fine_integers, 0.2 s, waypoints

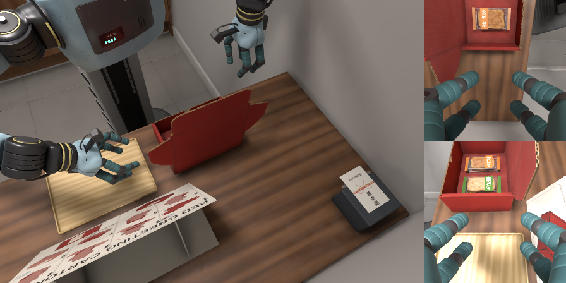R 372 -204 149, 18 71 -68, 96 -26 -2, 54, tips 18 -36 132, 19 35 132, -19 37 131, -19 -35 131. L 414 155 265, 0 -1 -100, -96 26 0, 34, tips 19 25 131, 19 -25 131, -19 -25 132, -19 25 131. Base. Camera 737 -270 774, -35 36 -87, 68 73 3
37193,-20351,14861,-19926,-15065,-8480,5421,1842,-3578,13154,1857,3462,13151,-1857,3661,13127,-1857,-3481,13110,41438,15485,26522,19044,-24926,66,3365,1864,2508,13126,1857,-2477,13132,-1857,-2498,13155,-1857,2500,13108,0,0,0

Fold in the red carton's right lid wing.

38435,-20451,14769,-19854,-15118,-8434,4632,1842,-3095,13154,1857,3054,13141,-1857,3172,13127,-1857,-3072,13101,41329,12351,27843,19026,-24955,11,3368,1865,2463,13123,1857,-2487,13127,-1857,-2508,13150,-1857,2508,13102,-45,0,0
